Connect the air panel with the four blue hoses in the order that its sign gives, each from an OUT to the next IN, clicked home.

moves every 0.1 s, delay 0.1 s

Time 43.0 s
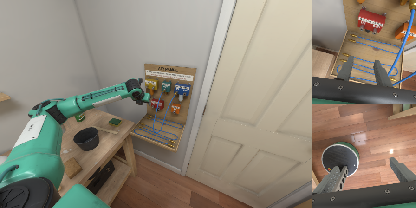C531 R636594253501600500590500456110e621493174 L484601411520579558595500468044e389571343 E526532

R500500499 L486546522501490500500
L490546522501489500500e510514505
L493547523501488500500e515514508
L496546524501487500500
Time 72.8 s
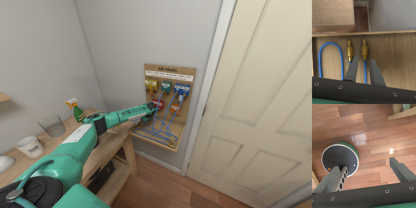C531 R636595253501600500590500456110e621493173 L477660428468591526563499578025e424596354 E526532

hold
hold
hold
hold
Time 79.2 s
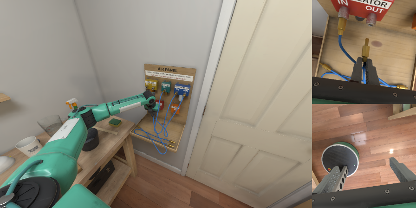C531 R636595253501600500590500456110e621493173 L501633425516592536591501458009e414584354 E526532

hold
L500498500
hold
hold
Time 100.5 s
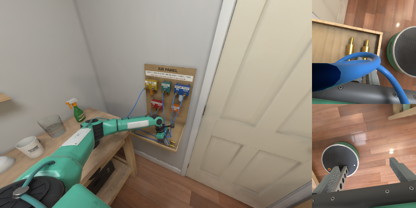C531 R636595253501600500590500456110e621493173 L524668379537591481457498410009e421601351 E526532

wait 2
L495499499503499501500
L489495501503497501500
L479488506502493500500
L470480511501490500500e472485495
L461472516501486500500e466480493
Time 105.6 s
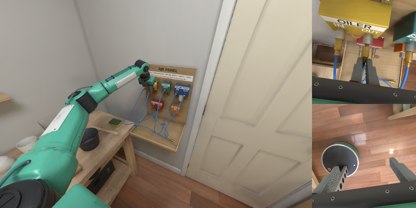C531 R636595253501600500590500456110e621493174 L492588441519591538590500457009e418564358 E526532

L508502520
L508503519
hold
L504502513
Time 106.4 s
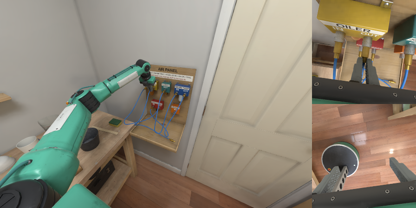C531 R637595254501600500590500456110e622493175 L492587442518591538590500457008e420564359 E526532

L500499499
hold
hold
L500499499500500500516
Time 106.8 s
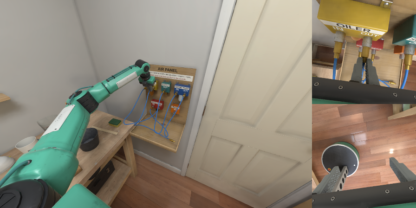C531 R636595253501600500590500456110e621493174 L492587441519590539590500457008e418564358 E526532

hold
hold
hold
hold
L497497494
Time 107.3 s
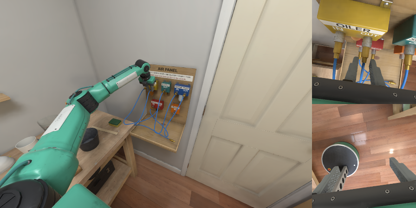C531 R636595253501600500590500456110e621493173 L492587441519590539590500457024e418564358 E526532

L495494487500501500500
L493494477500504500500
L493497467500507500500e475502491
L494503458500511500500e471504488
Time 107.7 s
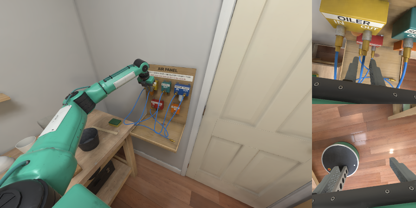C531 R636595253501600500590500456110e621493173 L491586436519590538589500455024e414565356 E526532

L496510454500515500500e468507485
L500519455500519500500
L504527459499520500500
L508536465499520500500
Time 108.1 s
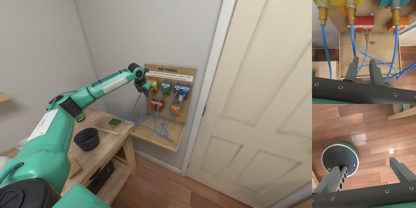C531 R636595253501600500590500456110e621493174 L489591418527590534578501437024e401567350 E526532

L510542470499520500500
L511546474500520500500
L511547477500519500500
L510550479500518500500e498514497
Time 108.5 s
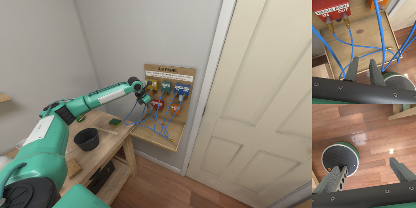C531 R636595253501600500590500456110e621493174 L493608405535590524556500417024e395575346 E526532

L509551481500517500500
L508552482500516501500
L508553483500516501500
L508553484500515500500
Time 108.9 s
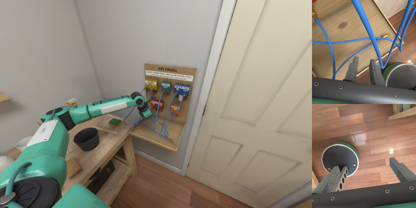C531 R636594253501600500590500456110e621493174 L497630397539591514533500405024e394581345 E526532

L509553484500515500500
L512546486500516500500
L515537491500517500500
L521524496500518500500e525512510
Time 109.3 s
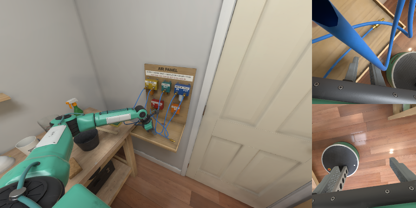C531 R636594253501600500590500456110e621493173 L501652391541591504509500400024e398590345 E526532

L527513500500518500500e532508514
L531504503501519501500
L532500504501519501500
L529498503501517500500
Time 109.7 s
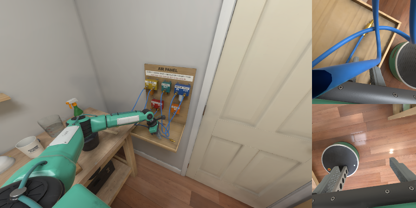C531 R636595253501600500590500456110e621493173 L512660390540591492481499402024e410595350 E526532

L525499501500514500500
L518499500500510500500
L511499499500507500500
L504499499
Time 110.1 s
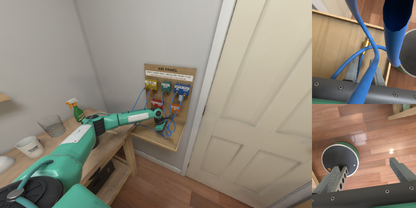C531 R636595253501600500590500456110e621493173 L523660391538591483461499408024e423597354 E526532

hold
hold
L502505498501498500500
L504511497502496501500
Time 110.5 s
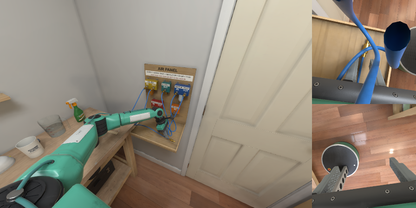C531 R636594253501600500590500456110e621493173 L525660391537591482458499409024e425597354 E526532

L505515496501496501500
L505516497501497501500
L503514498
L501509498500499500500
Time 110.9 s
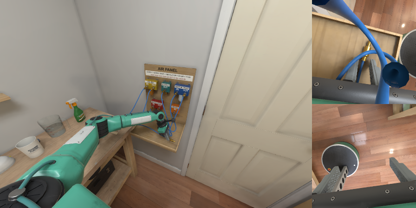C531 R636595253501600500590500456110e621493173 L527666390537592486463500407024e427599354 E526532

L500504499
hold
hold
hold
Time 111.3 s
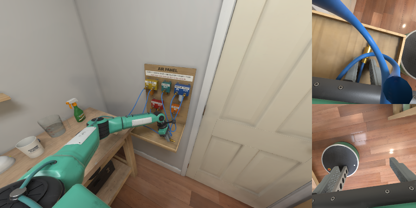C531 R636595253501600500590500456110e621493174 L527668390537592486464500407024e428601354 E526532

L499501499500500500476
hold
hold
hold
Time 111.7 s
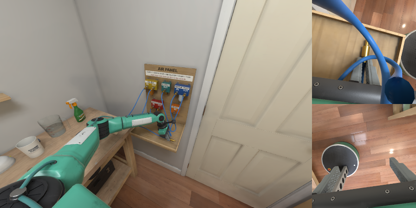C531 R636595253501600500590500456110e621493174 L527668390537592486464500407009e427601354 E526532

hold
hold
hold
hold
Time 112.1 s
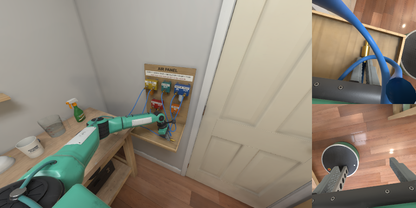C531 R636595253501600500590500456110e621493174 L527668390537592486464500407009e427601354 E526532

hold
hold
hold
hold
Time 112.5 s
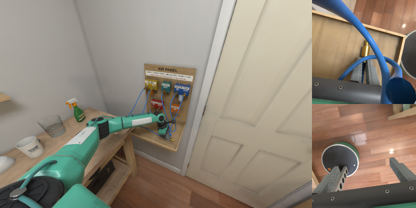C531 R636595253501600500590500456110e621493174 L527668390537592486464500407009e427601354 E526532

hold
hold
hold
L496497501501499500500
L492493502501497500500
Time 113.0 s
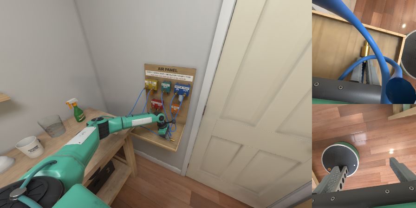C531 R636595253501600500590500456110e621493174 L527668390537592486464500407009e427601354 E526532

L483486501500494500500e483490499
L473483499499491500500e473487497
L463482497500488499500
L458484493500486499500
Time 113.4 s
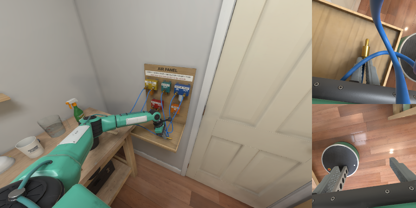C531 R636595253500600500590500456110e621493173 L518663391538592490474501403009e419597353 E526532

L457487488499484499500
L459492483499483500500
L465495478499482500500
L472496474500481499500
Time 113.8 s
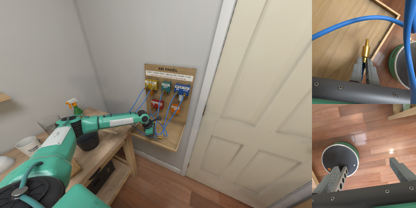C531 R636594253501600500590500456110e621493173 L501659385540592500498501400009e400592346 E526532

L484496470500481499500
L494495469500482500500
L505492471499482500500
L513488474499481499500
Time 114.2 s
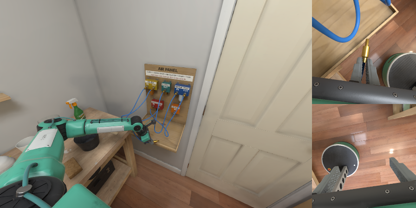C531 R636594253501600500590500456110e621493174 L495657373539592512526501403009e388589339 E526532

L519486476499481499500e512503508
L522484477500482500500
L523483478500482500500
L524483480500482499500
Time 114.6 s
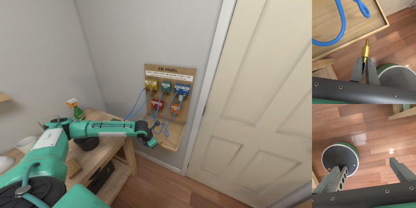C531 R636595253501600500590500456110e621493174 L504651363534591522552501414009e392591341 E526532

L525483488499482499500
L527481498499483500500
L530480511500485500500
L532480522501486500500
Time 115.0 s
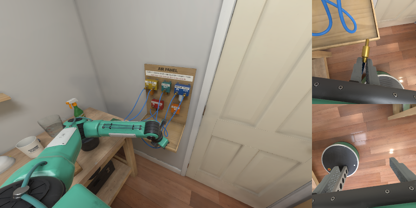C531 R636595253501600500590500456110e621493174 L515643360528591530572501430009e405596348 E526532

L533480529500487499500
L532480533500488499500e541494515
L528484537501490499500
L522489540501492500500
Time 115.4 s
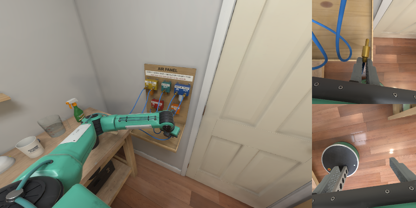C531 R636595253501600500590500456110e621493174 L529635373522591535584500445009e423595354 E526532

L515496544501494500500
L509500548501496499500
L503502548501497499500
L500502545e511495503
